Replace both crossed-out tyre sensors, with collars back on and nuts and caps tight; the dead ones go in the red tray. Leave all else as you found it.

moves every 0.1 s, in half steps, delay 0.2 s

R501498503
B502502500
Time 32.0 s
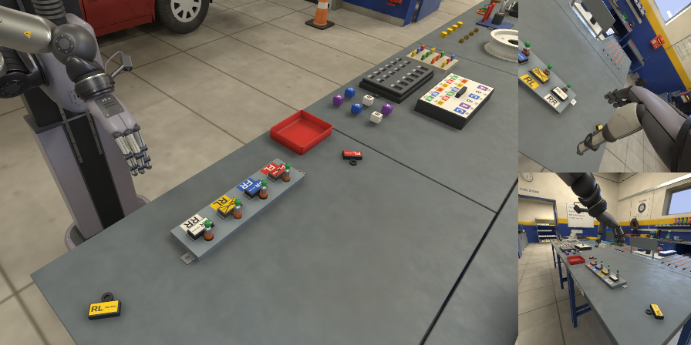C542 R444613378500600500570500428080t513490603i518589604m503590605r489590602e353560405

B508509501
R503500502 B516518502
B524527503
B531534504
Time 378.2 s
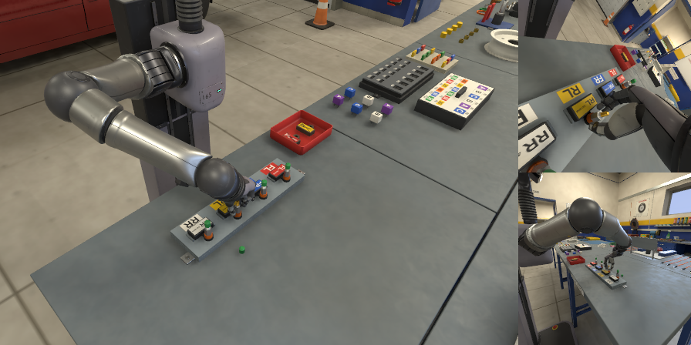C542 R494659387500600500522500598024t513521605i519557606m505558606r492534554e427591389

R501498503500372500500
R501498503500374500500
R501498503500374500500
R499498502500374500500
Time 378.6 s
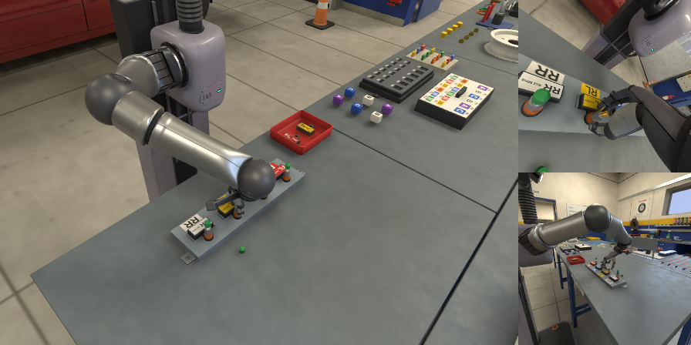C542 R494659388500600500447500585024t513521605i519558606m505558606r492534555e443591389

R501498503500374500500
R501498503500374500500
R501498503499374502500
R501498503499374502500
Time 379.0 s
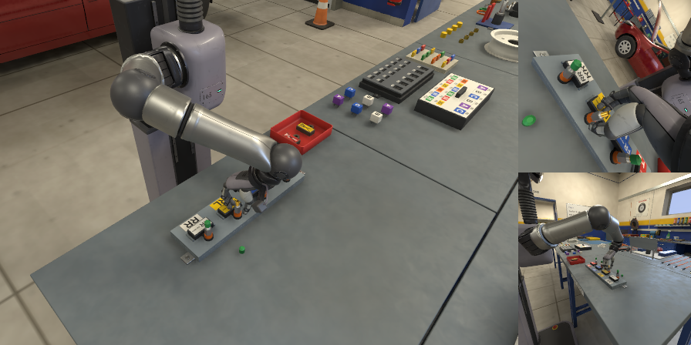C542 R494659388500600500403500525024t513521605i519558606m505558606r492534555e450588391

R501496503498374499500
R501498503500374500500
R499498502500374500500
R499498502500374500500
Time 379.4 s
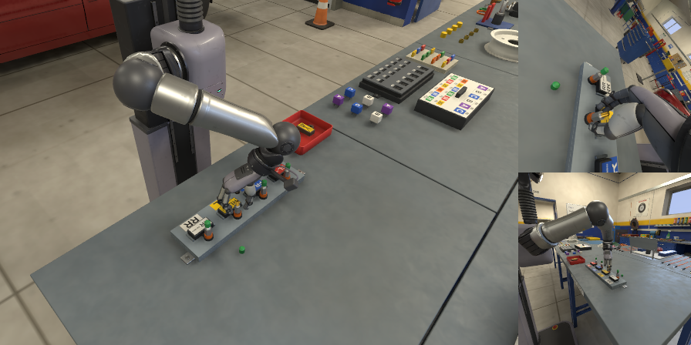C542 R494659388500600500409500459024t513521605i519558606m505558606r492534555e448584393

R501498503500374500500
R502498504500372500500
R501498503500374500500
R501498503500374500500
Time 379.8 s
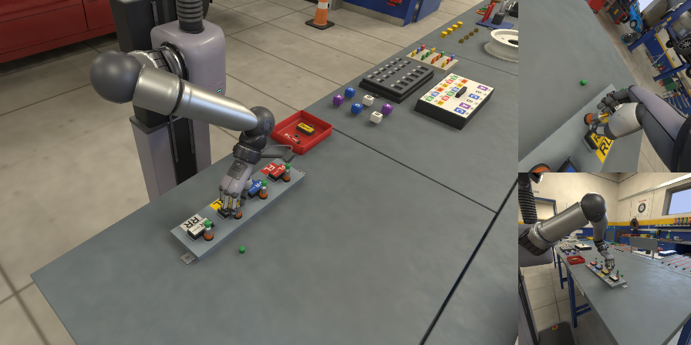C542 R494659387500600500463500407024t513521605i519558606m505558606r492534555e435582392

R501498503498374499500
R501498503498372499500e364570511
R502498504498380499500
R503498502498416499500
